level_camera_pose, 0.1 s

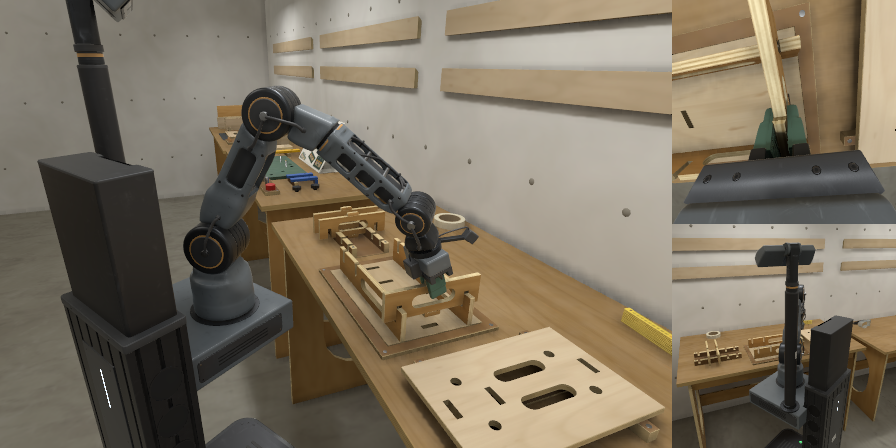R 213 455 788, 30 95 11, 35 0 -94, 12. Base. Camera 563, 0 36 93, 100 0 0
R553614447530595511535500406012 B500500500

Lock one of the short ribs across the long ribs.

R553615447530595511535500406000
